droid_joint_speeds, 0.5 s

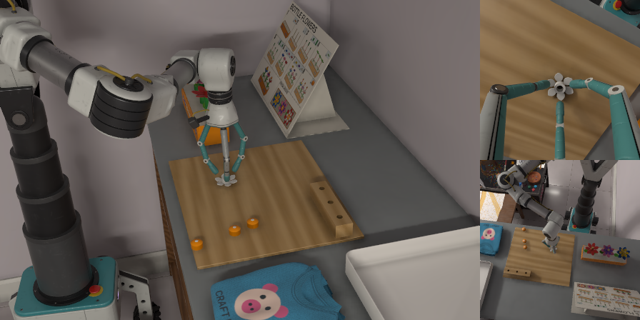R joints 69 47 -91 116 69 -82 -19, 498 -164 838, 0 0 -100, 0 100 0, 41, tips 0 -27 200, 23 13 200, -23 14 200. Torso joints 409. Base. Camera 402 -1555 1709, 8 85 -52, 99 -13 -5

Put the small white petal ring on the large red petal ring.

[-0.04, -0.01, -0.02, -0.03, -0.04, 0.03, -0.01, 0.87, 0.000, 0.022, 0.000, -0.020, -0.012, 0.001, 0.020, -0.012, 0.000, 0.000, 0.000, 0.000, 0.000]
